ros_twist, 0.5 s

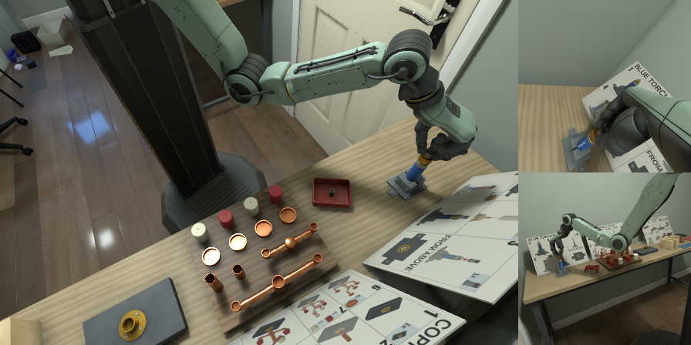R 696 284 159, 4 1 -100, 91 42 4, 10, tips 20 41 149, 31 69 150, 8 72 150, -13 51 67. Base. Camera 733 -257 689, -44 34 -83, 69 72 -6

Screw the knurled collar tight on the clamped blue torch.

twist: {linear: {x: 0.002, y: 0.001, z: -0.018}, angular: {x: 0.01, y: 0.04, z: 0.00}}
gripper: {position: 0.040}
thumb: {thumb_x: 0.000, thumb_y: -0.032, thumb_z: 0.000}
index: {index_x: 0.000, index_y: 0.035, index_z: 0.000}
middle: {middle_x: 0.000, middle_y: 0.032, middle_z: 0.000}
ring: {ring_x: 0.000, ring_y: -0.002, ring_z: 0.017}
cmd_vel: {linear: {x: 0.000, y: 0.000}, angular: {z: 0.000}}
